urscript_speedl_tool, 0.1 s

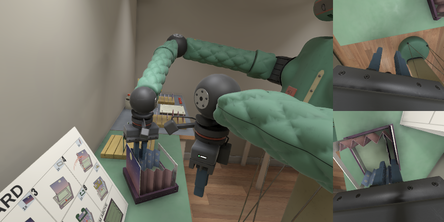R -63 383 580, -2 100 0, -90 -2 -43, 13. L 105 295 351, 0 100 0, 40 0 92, 30. Camera 519, 3 33 94, 100 -8 0

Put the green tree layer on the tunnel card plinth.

speedl(in_tool([-0.020, -0.006, -0.191, 0.00, 0.00, 0.00]), a=5) # right
rq_move(203) # right
speedl(in_tool([0.000, 0.000, 0.000, 0.00, 0.00, 0.00]), a=5) # left
rq_move(185) # left
